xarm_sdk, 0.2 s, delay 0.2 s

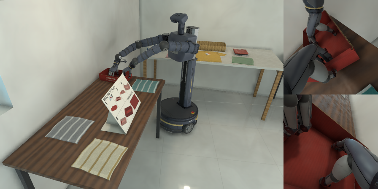R 750 -202 795, 2 1 -100, 86 52 2, 96, tips 15 -8 122, 21 104 125, 4 107 125, -12 107 122, -28 103 103. L 660 -79 826, 0 -1 -100, -58 81 -1, 24, tips 15 -31 123, 21 -67 124, 4 -73 125, -12 -67 122, -28 -69 109. Base. Camera 1477 1629 1703, -43 -75 -50, -86 51 -1
right.set_servo_cartesian([750.0, -202.2, 795.5, 178.6, 0.3, 121.1])
right.set_gripper_position(850)
right.move_thumb(15.0, -8.3, 122.2)
right.move_index(20.9, 104.1, 124.7)
right.move_middle(4.4, 106.7, 125.2)
right.move_ring(-12.1, 107.2, 121.6)
right.move_little(-27.9, 103.3, 102.8)
left.set_servo_cartesian([659.8, -79.0, 825.9, -179.6, 0.0, -144.4])
left.set_gripper_position(214)
left.move_thumb(15.4, -30.8, 122.7)
left.move_index(20.5, -67.4, 124.3)
left.move_middle(4.4, -72.6, 124.8)
left.move_ring(-12.2, -67.3, 121.8)
left.move_little(-27.9, -69.5, 109.3)
base.move(0.0, 0.0, 0.0)

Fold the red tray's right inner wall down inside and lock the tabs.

right.set_servo_cartesian([748.9, -201.2, 789.0, 178.5, 0.1, 121.1])
right.move_thumb(17.7, -8.0, 123.1)
right.move_index(21.0, 105.8, 123.8)
right.move_middle(4.3, 105.6, 125.6)
right.move_ring(-12.5, 106.6, 121.6)
right.move_little(-28.1, 104.5, 102.5)
left.set_servo_cartesian([658.4, -75.7, 821.7, -179.9, -0.1, -144.5])
left.set_gripper_position(10)
left.move_thumb(16.5, -39.7, 121.3)
left.move_index(20.6, -61.0, 123.8)
left.move_middle(4.4, -68.3, 124.5)
left.move_ring(-12.2, -65.0, 121.7)
left.move_little(-27.9, -68.2, 109.3)
